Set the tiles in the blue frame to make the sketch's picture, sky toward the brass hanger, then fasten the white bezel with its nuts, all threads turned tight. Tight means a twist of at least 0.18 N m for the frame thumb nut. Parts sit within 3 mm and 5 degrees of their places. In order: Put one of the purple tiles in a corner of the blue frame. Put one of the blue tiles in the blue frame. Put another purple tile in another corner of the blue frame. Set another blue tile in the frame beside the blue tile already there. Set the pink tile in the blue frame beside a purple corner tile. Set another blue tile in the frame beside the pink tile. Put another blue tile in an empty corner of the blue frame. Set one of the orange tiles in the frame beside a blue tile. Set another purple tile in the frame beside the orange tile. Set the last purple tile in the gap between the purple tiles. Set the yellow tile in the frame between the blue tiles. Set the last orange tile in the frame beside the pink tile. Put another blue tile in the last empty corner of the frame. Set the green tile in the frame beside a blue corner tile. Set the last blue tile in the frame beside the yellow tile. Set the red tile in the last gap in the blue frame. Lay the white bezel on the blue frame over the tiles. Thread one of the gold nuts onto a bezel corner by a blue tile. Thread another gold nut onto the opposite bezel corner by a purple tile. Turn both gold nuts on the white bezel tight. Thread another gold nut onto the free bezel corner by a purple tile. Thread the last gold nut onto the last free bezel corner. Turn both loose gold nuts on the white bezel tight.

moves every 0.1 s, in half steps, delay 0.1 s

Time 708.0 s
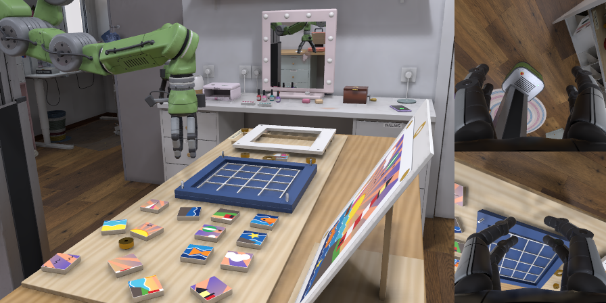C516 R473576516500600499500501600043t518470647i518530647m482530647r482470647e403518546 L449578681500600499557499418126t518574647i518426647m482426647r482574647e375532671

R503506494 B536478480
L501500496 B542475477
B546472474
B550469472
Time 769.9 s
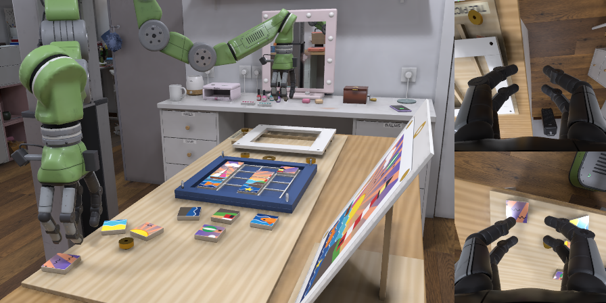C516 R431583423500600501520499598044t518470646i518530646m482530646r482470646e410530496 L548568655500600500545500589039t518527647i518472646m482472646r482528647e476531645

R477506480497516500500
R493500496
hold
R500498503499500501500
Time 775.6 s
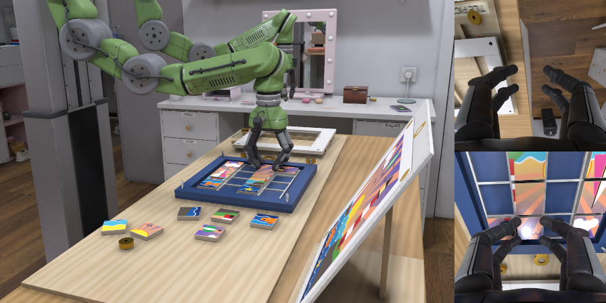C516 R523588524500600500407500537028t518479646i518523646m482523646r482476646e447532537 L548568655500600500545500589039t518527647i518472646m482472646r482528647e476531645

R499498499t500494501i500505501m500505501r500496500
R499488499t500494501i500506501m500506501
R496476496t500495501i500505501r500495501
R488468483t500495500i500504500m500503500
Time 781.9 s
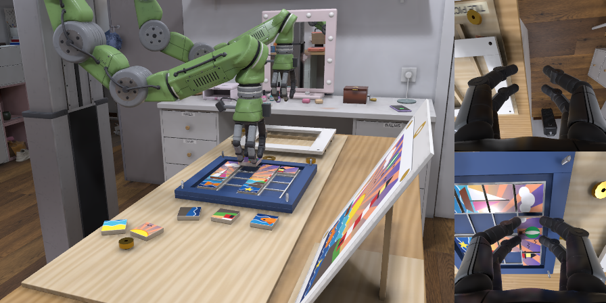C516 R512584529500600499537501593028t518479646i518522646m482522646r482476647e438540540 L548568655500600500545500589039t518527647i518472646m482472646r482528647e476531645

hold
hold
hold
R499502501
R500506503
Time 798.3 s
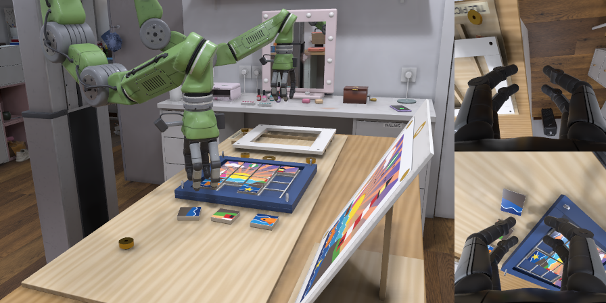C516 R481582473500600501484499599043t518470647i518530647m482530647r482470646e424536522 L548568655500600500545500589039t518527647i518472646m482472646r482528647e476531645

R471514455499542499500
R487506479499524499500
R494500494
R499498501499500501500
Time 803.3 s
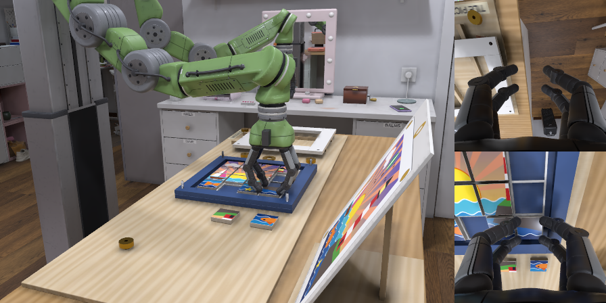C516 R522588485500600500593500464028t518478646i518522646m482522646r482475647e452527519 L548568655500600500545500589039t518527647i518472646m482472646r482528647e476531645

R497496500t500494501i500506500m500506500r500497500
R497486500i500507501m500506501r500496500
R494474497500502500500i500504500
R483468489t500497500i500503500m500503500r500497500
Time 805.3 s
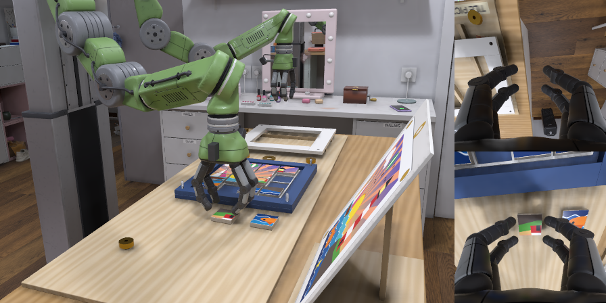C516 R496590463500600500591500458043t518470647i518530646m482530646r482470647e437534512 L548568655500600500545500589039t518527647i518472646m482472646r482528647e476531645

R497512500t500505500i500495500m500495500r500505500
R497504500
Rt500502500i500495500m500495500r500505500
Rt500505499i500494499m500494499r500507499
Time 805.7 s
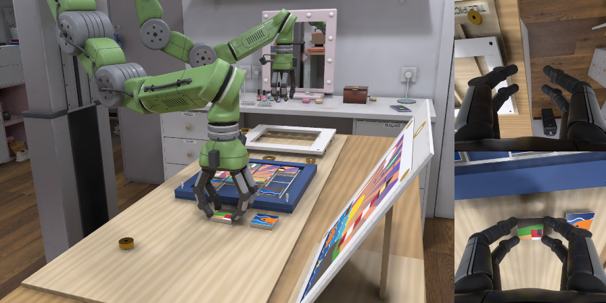C516 R496592463500600500591500458037t518473647i518527647m482527647r482473647e437535512 L548568655500600500545500589039t518527647i518472646m482472646r482528647e476531645

Rt500506498i500492498m500492498r500509497
hold
Rt500506499i500492498m500492498r500509498
Rt500505499i500491498m500491498r500510498
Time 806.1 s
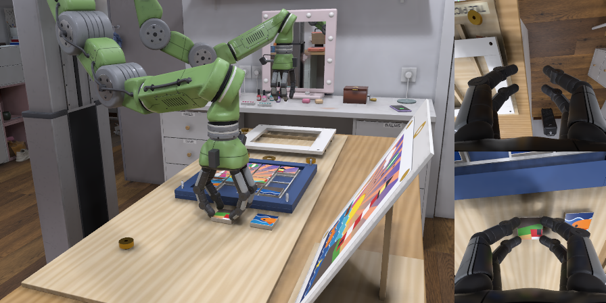C516 R497591463500600499591500458028t518479645i518523646m482523646r482476646e437535512 L548568655500600500545500589039t518527647i518472646m482472646r482528647e476531645

R496496501t500505499i500490497m500490497r500512497
R497488503t500506499i500489497m500488497r500513497
R499472501t500507498i500487496m500487496r500515496
R499458501500496500500t500508498i500486496m500486496r500516495
R503458506500474500500t500509497i500485495m500485495r500518494
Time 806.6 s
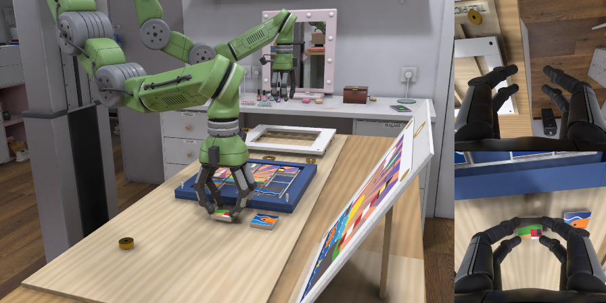C516 R496588463500600500591500458028t518479646i518523646m482523646r482476647e437534512 L548568655500600500545500589039t518527647i518472646m482472646r482528647e476531645

R509464514501448501500t500510496i500483494m500483494r500519493
R519466524501422501500t500511496i500482494m500482494r500520493
R529470534500402500500t500512495i500481493m500481493r500522492
R533480541500394500500m500480493
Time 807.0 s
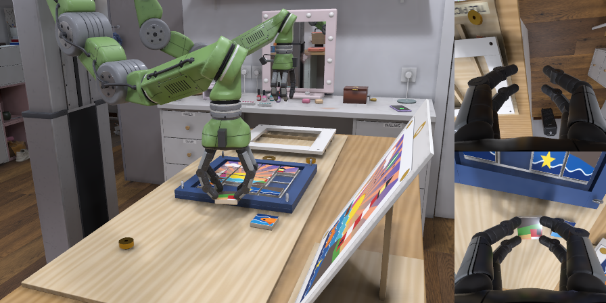C516 R500580466500600500600500501028t518479646i518523646m482523646r482476647e440532513 L548568655500600500545500589039t518527647i518472646m482472646r482528647e476531645

R535492545500394500500m500481493r500521492
R535498545500394500500
R536498543500394500500
R536498543500394500500
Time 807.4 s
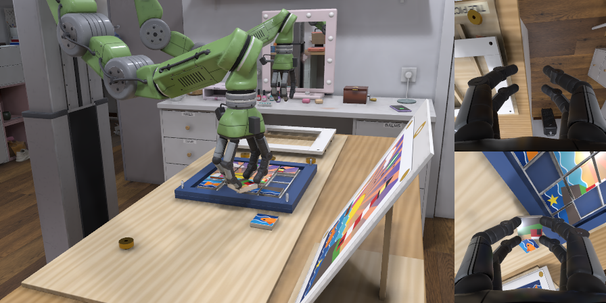C516 R507579475500600500570500571028t518479646i518523646m482523646r482476647e444530517 L548568655500600500545500589039t518527647i518472646m482472646r482528647e476531645

R534498542500394500500
R534498542500394500500
R536498543500394500500
R535510545500394500500
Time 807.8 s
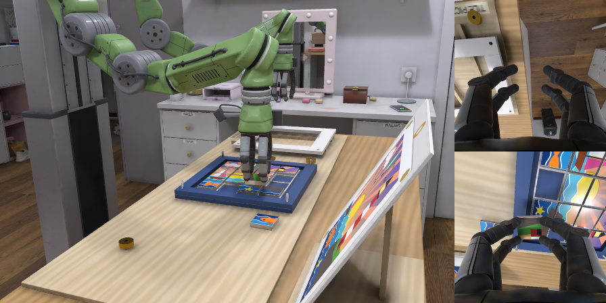C516 R516579484500600500500500600028t518479646i518523646m482523646r482476647e448527520 L548568655500600500545500589039t518527647i518472646m482472646r482528647e476531645

R533520543501394499500
R533520541501394499500
R530514538501398499500
R522508527500412497500
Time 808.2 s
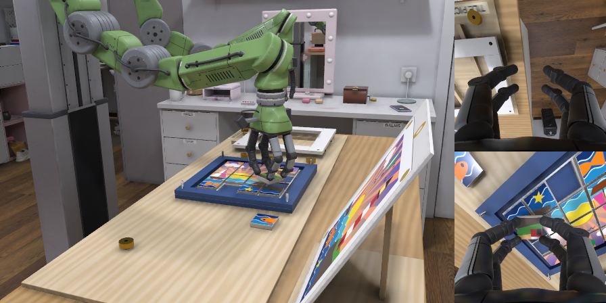C516 R523583493499600500430499571028t518479646i518523646m482523646r482476647e453524523 L548568655500600500545500589039t518527647i518472646m482472646r482528647e476531645

R512506517499432499500
R504502510499462499500
R500498503501486499500
R497498500501498499500
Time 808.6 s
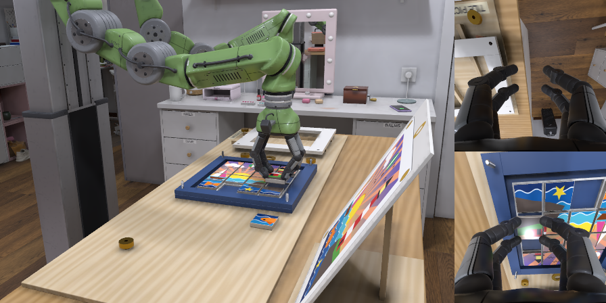C516 R526584497500600500407500537028t518479646i518523646m482523646r482476647e454524524 L548568655500600500545500589039t518527647i518472646m482472646r482528647e476531645

R496498499
hold
hold
R496502501
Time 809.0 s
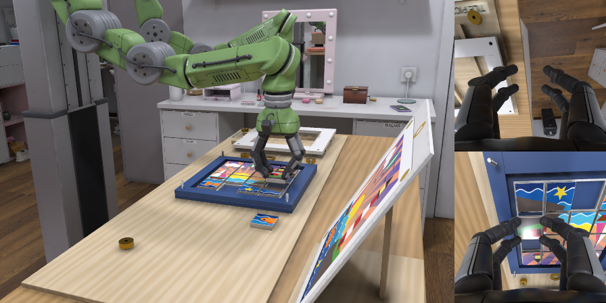C516 R526584497500600500407500537028t518479646i518523646m482523646r482476647e453524524 L548568655500600500545500589039t518527647i518472646m482472646r482528647e476531645

R494506500
R494512500
R494516500
R497516500500498500500
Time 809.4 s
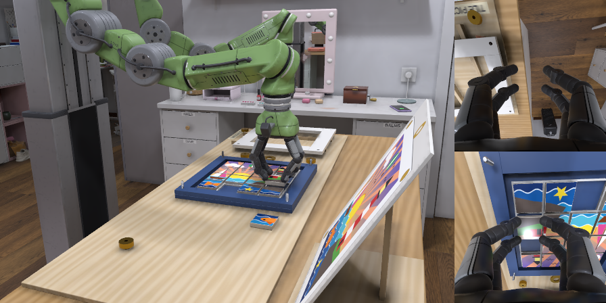C516 R525587497500600500407500537028t518479646i518523646m482523646r482476647e453525525 L548568655500600500545500589039t518527647i518472646m482472646r482528647e476531645

R497512500m500480493r500522492
R497506500t500508497i500486495m500486495r500516494
R497502500t500500499i500496499m500496499r500505498
Rt500494501i500504501m500504501r500497500
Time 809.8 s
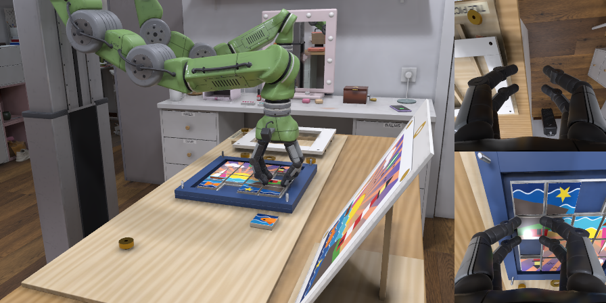C516 R526588497500600500407500536028t518479646i518523646m482523646r482476646e453525524 L548568655500600500545500589039t518527647i518472646m482472646r482528647e476531645

R497498500t500493501i500505501m500505501r500496500
R497486500i500506501m500506501
R497474497i500506500m500506500
R493468479t500497500i500505500m500505500r500497500
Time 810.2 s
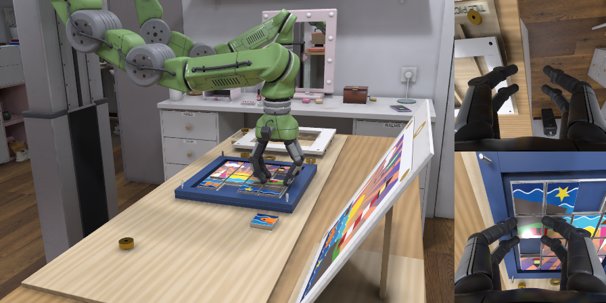C516 R526586497500600500407500536039t518472647i518528647m482528647r482473646e453525524 L548568655500600500545500589039t518527647i518472646m482472646r482528647e476531645

R485468452500502500500t500498500i500502500m500503500
R475470411m500501500
R467474376500502500500
R463494358
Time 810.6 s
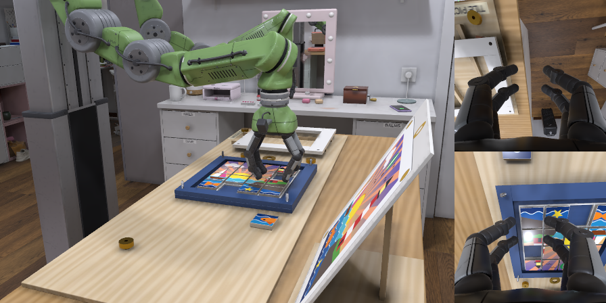C516 R521580480500600500407500537044t518470647i518530647m482530647r482470646e453520516 L548568655500600500545500589039t518527647i518472646m482472646r482528647e476531645

R464516362500502500500
R472520394
R479514432497502500500
R488506469
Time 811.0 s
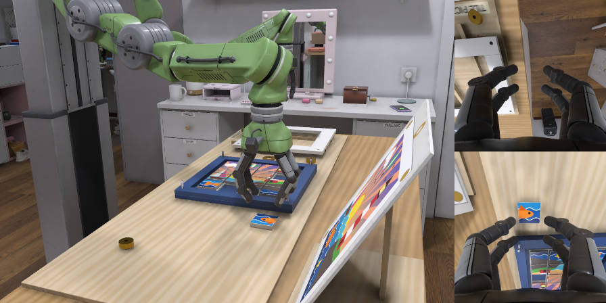C516 R516584457499600501408499538043t518470647i518530647m482530647r482470646e455511503 L548568655500600500545500589039t518527647i518472646m482472646r482528647e476531645

hold
hold
R499498504499500499500
hold
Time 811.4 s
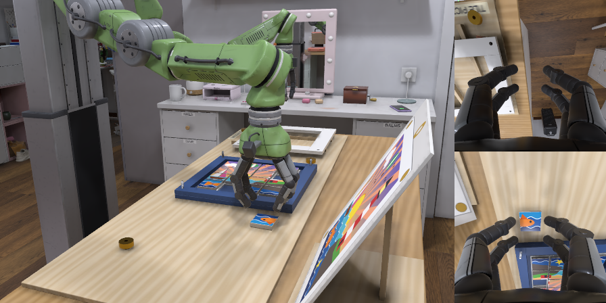C516 R516584455500600500408500539043t518470647i518530647m482530647r482470646e455511502 L548568655500600500545500589039t518527647i518472646m482472646r482528647e476531645

hold
R497520500500502500500
R496540501
R496538501
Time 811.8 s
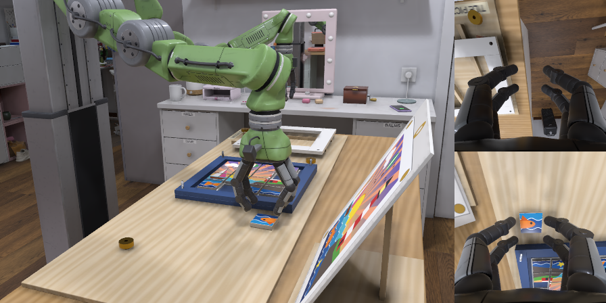C516 R516588455500600500408500539043t518470647i518530647m482530647r482470646e455510501 L548568655500600500545500589039t518527647i518472646m482472646r482528647e476531645

R496524501t500503500i500497500m500497500r500502500e507500493
R497512500t500505500i500495500m500495500r500505500e503500497
Rt500505500i500495500m500495500e503498497
Rt500499500i500500499m500499500r500505500
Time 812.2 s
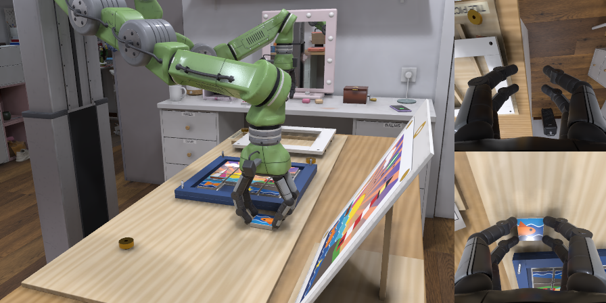C516 R516592455500600500408500540038t518473647i518528647m482528647r482473647e456510501 L548568655500600500545500589039t518527647i518472646m482472646r482528647e476532645

Rt500506498i500490497m500490497r500508498
hold
Rt500507499
Ri500493499m500493499r500507499
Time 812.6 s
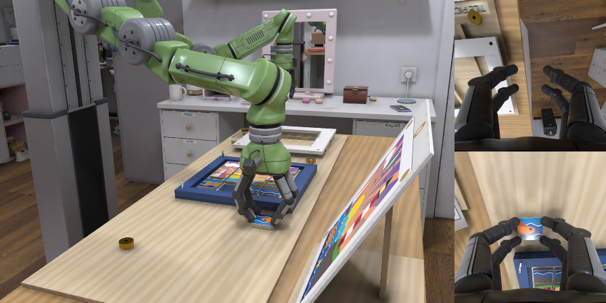C516 R516592455500600500408500540028t518479645i518523645m482523645r482476646e456510501 L548568655500600500545500589039t518527647i518472646m482472646r482528647e476531645

Rt500503499i500492498m500492498r500508498
R494496503t500504499i500491498m500490498r500510498
R494488503t500505498i500489497m500489497r500511497
R497470503t500506498i500488497m500488496r500513496
R497458503500504500500t500507498i500487497m500487496r500514496
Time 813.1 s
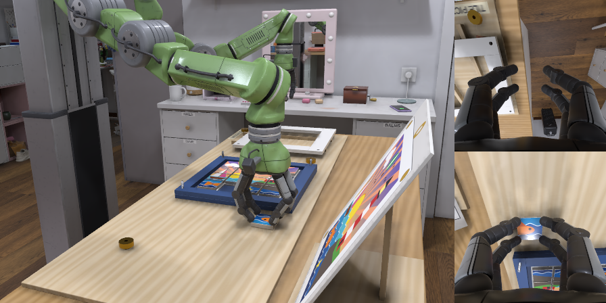C516 R516590455500600500408500540028t518478646i518523645m482523646r482476646e455512502 L548568655500600500545500589039t518527647i518472646m482472646r482528647e476531645

R493458510500526500500t500508497i500486496m500486495r500516495
R489462517500552500500t500509497i500485495m500484495r500517495
R485466530500576500500t500510496i500483494m500483494r500518494
R481470540500594500500t500511496i500482493m500482493r500520493
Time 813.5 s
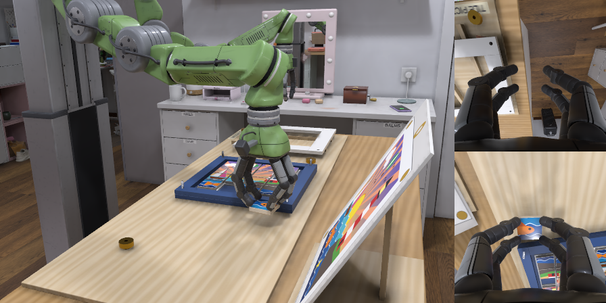C516 R515582457500600499421501562028t518478646i518522646m482522646r482476646e452517505 L548568655500600500545500589039t518527647i518472646m482472646r482528647e476531645

R477482547501602501500t500512496i500481493m500481493r500521493
R475492548503604500500t500513495i500480492m500479492r500522492
R477498550503604500500t500514495i500478491m500478491r500524491
R475500551501604501500t500515494i500477490m500477490r500525490
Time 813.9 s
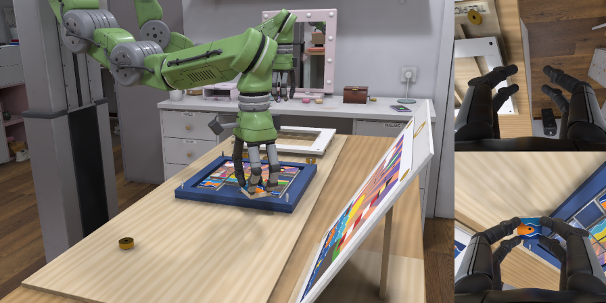C516 R510579467501600500483501599028t518478646i518522646m482522646r482476646e446526512 L548568655500600500545500589039t518527647i518472646m482472646r482528647e476531645

R477500550501604501500t500516494i500476490m500476490r500526490
R477500550501604501500
R477500550501604501500
R477504550501604501500
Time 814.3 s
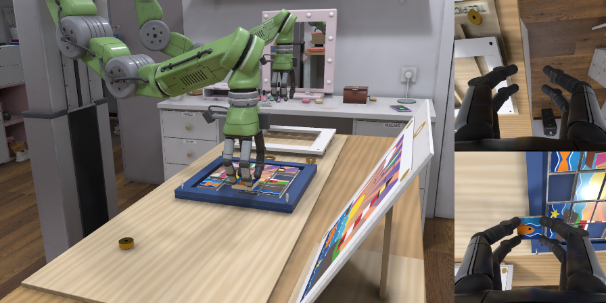C516 R506579477500600499555500583028t518478646i518522646m482522646r482476646e441533519 L548568655500600500545500589039t518527647i518472646m482472646r482528647e476531645

R477512550503604500500
R477522550501602499500
R478522548500602500500
R479516544501600501500
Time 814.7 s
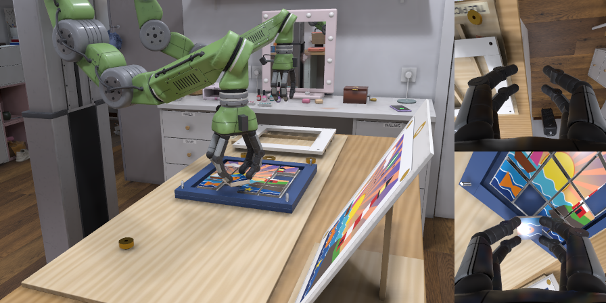C516 R501582488501600499597499522028t518478646i518522646m482522646r482476646e435540526 L548568655500600500545500589039t518527647i518472646m482472646r482528647e476531645

R483510531501586501500
R489506520500568500500
R493502510501540499500
hold
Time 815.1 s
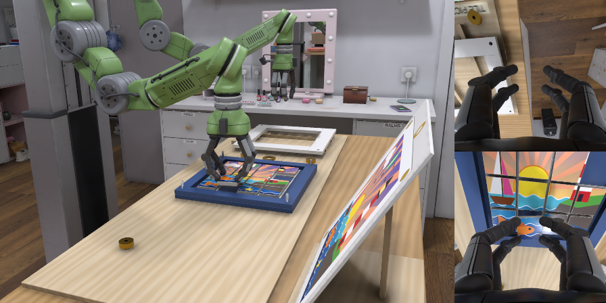C516 R499584494500600499594500466028t518478646i518522646m482522646r482476646e432543528 L548568655500600500545500589039t518527647i518472646m482472646r482528647e476531645

hold
hold
hold
hold
Re501500499 Le500490500
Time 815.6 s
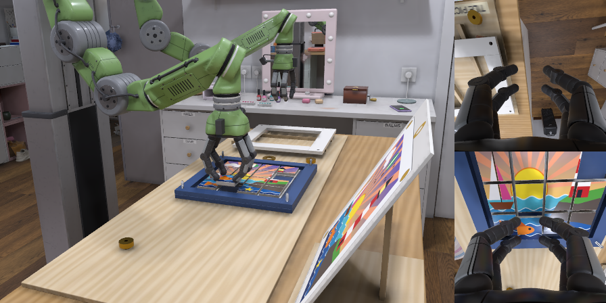C516 R498584494500600500593500463028t518478646i518522646m482522646r482476646e432543528 L548568655500600500545500589039t518527647i518472646m482472646r482528647e476531645

L497496500
L496496499
hold
hold
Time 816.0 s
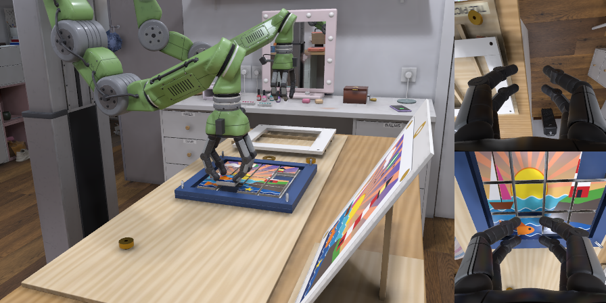C516 R498584494500600500593500464028t518478646i518522646m482522646r482476646e432543528 L548568655500600500545500589039t518527647i518472646m482472646r482528647e475530645

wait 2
Le503490500
hold
Re501500499 Le500488500
hold
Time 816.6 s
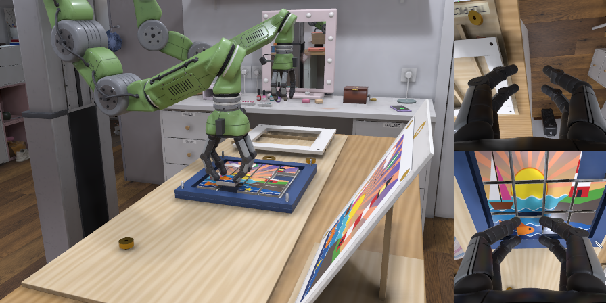C516 R498584494500600500593500464028t518478646i518522646m482522646r482476646e432543528 L548568655500600500545500589039t518527647i518472646m482472646r482528647e475529644

hold
hold
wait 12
Re501500499 L496498499e499490499
hold
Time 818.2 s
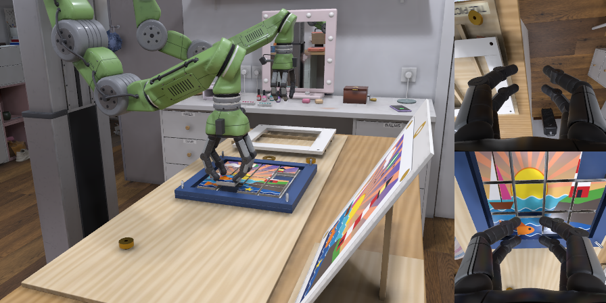C516 R498584494500600500593500464028t518478646i518522646m482522646r482476646e432543528 L548568655500600500545500589039t518527647i518472646m482472646r482528647e474528644

hold
R497500500
hold
hold
hold
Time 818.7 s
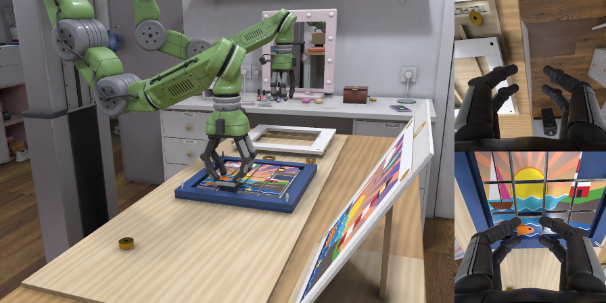C516 R498584494500600500593500464028t518478646i518522646m482522646r482476646e432543528 L548568655500600500545500589039t518527647i518472646m482472646r482528647e474527644

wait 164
R500502500
R500506500
R500512500
R499514501500502500500
R497514500
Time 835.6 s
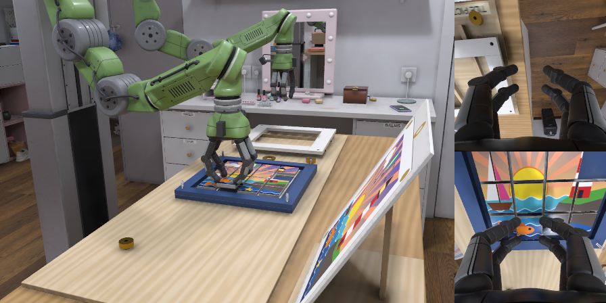C516 R499586494500600500593500463028t518478646i518522646m482522646r482476646e432543528 L548568655500600500545500589039t518527647i518472646m482472646r482528647e474527644

R497512500t500515494i500477490m500477490r500525490
R499508499t500510497i500483494m500483494r500519494
Rt500501499i500495498m500495498r500507498
R497500500t500495501i500504501m500504501r500498501
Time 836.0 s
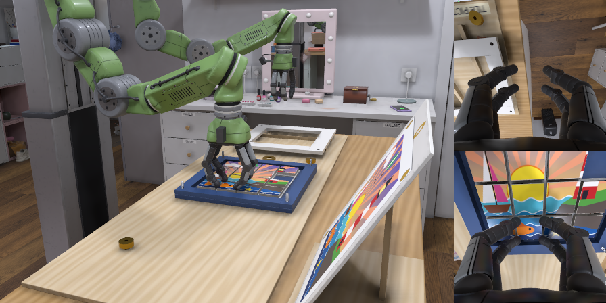C516 R499588494500600500593500463028t518478646i518522646m482522646r482476646e432543528 L548568655500600500545500589039t518527647i518472646m482472646r482528647e474527644

R497498500t500494501i500506501m500505501r500497500
R497486500t500494501i500507501m500506501r500496500
R497474503500496500500i500505500r500496500
R502468518500476500500t500492500i500507500m500508500r500493500
